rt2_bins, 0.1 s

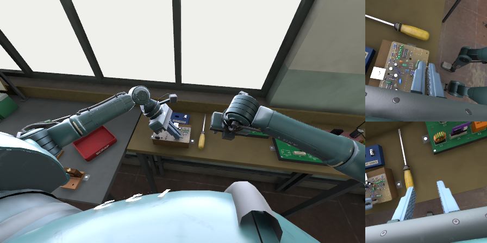R 484 5 929, 40 12 -91, 14 -99 -6, 40. L 453 169 881, 2 -62 -79, -97 -19 13, 5. Base. Head 19 48. Camera 103 26 1380, 63 22 -74, 33 -95 0

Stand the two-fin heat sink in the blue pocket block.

0 128 128 128 128 128 128 162 131 129 129 126 139 127 255 128 128 128 128 128
